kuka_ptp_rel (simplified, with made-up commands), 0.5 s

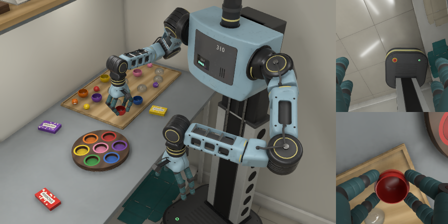R joints -33 37 18 129 41 -99 14, 280 -371 73, -1 0 -100, 100 -6 0, 32, tips 19 -24 130, 19 24 130, -19 24 130, -19 -25 131. L joints 56 45 -72 113 -114 93 -26, 411 150 136, 0 0 -100, 0 -100 0, 112, tips 19 66 131, 19 -66 131, -19 -66 131, -19 66 131. Torso joints 776. Base. Camera 986 787 1051, -52 -61 -59, -77 64 2

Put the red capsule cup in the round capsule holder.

R: PTP_REL {A1 23.46, A2 -3.72, A3 -16.97, A4 -10.44, A5 -4.68, A6 -6.42, A7 19.41}
R: GRIP(17.6)
L: PTP_REL {A1 0.03, A2 0.06, A3 0.03, A4 0.23, A5 0.02, A6 0.09, A7 0.15}
